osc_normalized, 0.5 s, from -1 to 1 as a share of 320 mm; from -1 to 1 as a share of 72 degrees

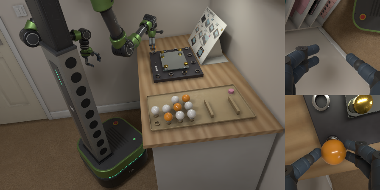R 548 -17 884, 0 0 -100, -74 -68 0, 37, tips 0 -27 145, 12 27 146, -12 28 146. L 164 220 842, 39 0 -92, -92 0 -39, 46, tips 0 32 145, 12 -31 147, -12 -30 147. Base. Camera -439 -1171 1594, 46 65 -61, 75 -65 -12

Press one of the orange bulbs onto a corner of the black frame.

[-0.002, 0.002, -0.041, 0.000, 0.000, 0.000, 0.69, 0.000, 0.040, -0.019, 0.000, -0.033, -0.013, 0.000, -0.032, -0.013, 0.000, 0.000, 0.000, 0.000, 0.000, 0.000, 0.27, 0.000, 0.000, 0.000, 0.000, 0.000, 0.000, 0.000, 0.000, 0.000, 0.000, 0.000, 0.000]
